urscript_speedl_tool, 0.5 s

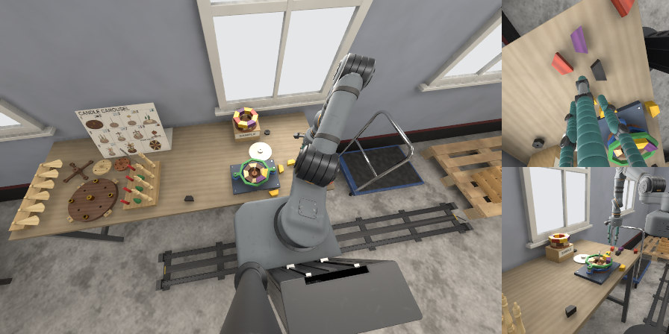R 315 837 509, -1 100 1, 43 1 -90, 51. Base. Camera 940, 0 89 46, 100 0 0

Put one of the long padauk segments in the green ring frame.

speedl(in_tool([0.125, -0.009, 0.087, 0.00, 0.01, 0.04]), a=5)
rq_move(153)
set_base([0.000, 0.000, 0.000])
